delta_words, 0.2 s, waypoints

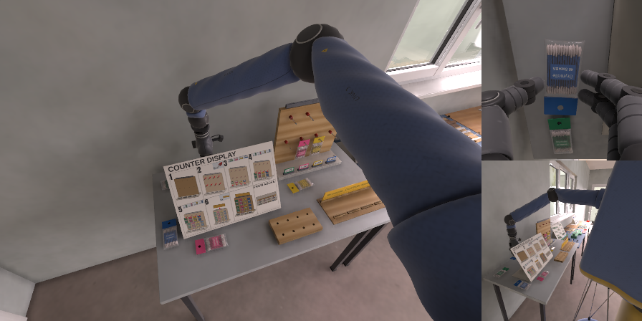R -150 731 708, 4 100 4, 22 3 -98, 51, tips 0 -37 176, 15 36 178, -15 37 178. Base. Camera 1594, 0 71 71, 100 0 0

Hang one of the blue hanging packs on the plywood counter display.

R right 26 up 57 away 4 tipaway 2 cw 4 tipleft 1 close 15t500507499i500494499m500494499 B500500500
